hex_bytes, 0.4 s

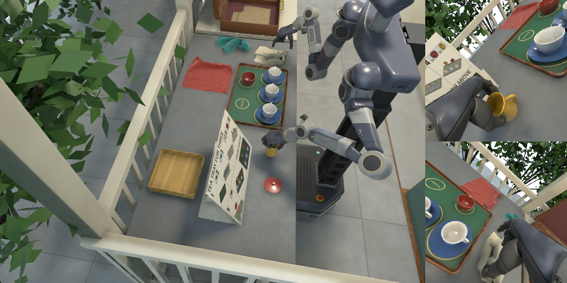R 406 1097 1447, 0 100 0, -98 0 17, 62, tips 15 -6 124, 15 99 125, 6 44 74, -10 40 66, -21 39 60. L 292 1188 806, 0 100 0, 89 0 -46, 43, tips 15 -17 124, 24 -75 125, 6 -75 126, -10 -41 57, -21 -41 52. Base. Camera 1270, 0 82 57, 100 0 0

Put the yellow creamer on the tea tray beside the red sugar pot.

8008008008008008005B880080080080080080080080080080080080080080080080B7FD71B800800800B578008008008008008008008008007FC7F17F9800800800800800800
